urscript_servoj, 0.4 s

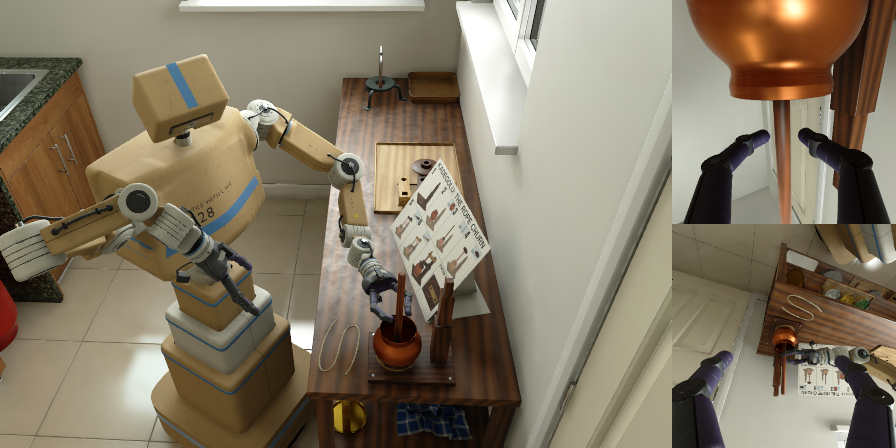R joints 147 51 -110 119 -62 28 34, 399 -219 384, 37 38 -85, -72 70 0, 115, tips 0 -66 146, 0 65 147. L joints 64 20 -105 69 35 -12 -15, 629 39 178, 82 -58 -2, 58 82 -1, 31, tips 0 24 146, 0 -24 147. Torso joints 473. Base. Camera 1024 -797 1273, -43 62 -65, 84 55 -3
servoj([2.5710, 0.8835, -1.9274, 2.0719, -1.0821, 0.4821, 0.5883]) # right
rq_move(23) # right
set_thumb([0.000, -0.066, 0.146]) # right
set_index([0.000, 0.065, 0.147]) # right
servoj([1.1193, 0.3455, -1.8285, 1.2004, 0.6029, -0.2177, -0.2655]) # left
rq_move(192) # left
set_thumb([0.000, 0.024, 0.146]) # left
set_index([0.000, -0.024, 0.147]) # left
set_torso([0.473])
set_base([0.000, 0.000, 0.0000])

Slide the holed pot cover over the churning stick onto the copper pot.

servoj([2.5678, 0.8852, -1.9283, 2.0762, -1.0799, 0.4775, 0.5897]) # right
set_index([0.000, 0.066, 0.147]) # right
servoj([1.1569, 0.4589, -1.8636, 1.4056, 0.6335, -0.2925, -0.3108]) # left
rq_move(188) # left
set_thumb([0.000, 0.025, 0.146]) # left
set_torso([0.475])
